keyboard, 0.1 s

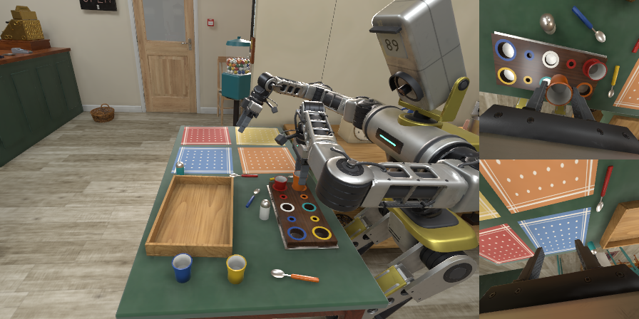R 21 383 1032, -47 88 -5, 11 0 -99, 60. L 209 419 702, 0 100 0, -4 0 100, 45. Base. Camera 543, 2 46 89, 100 -4 0

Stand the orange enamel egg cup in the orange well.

L> d7 f2 w18 x4
